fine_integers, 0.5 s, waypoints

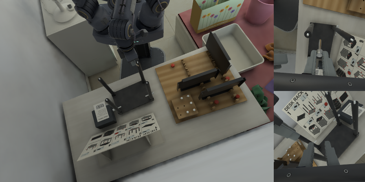R 367 33 357, 76 5 -65, -25 -90 -36, 22. L 435 88 363, 4 1 -100, 90 44 4, 12. Base. Camera 852 252 1092, -34 -17 -93, -5 98 -17
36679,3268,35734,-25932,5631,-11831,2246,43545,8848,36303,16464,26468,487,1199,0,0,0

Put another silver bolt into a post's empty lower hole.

38476,9910,33867,-24156,3557,-16060,2246,43529,8816,36354,16517,26413,410,44,-4,0,-1
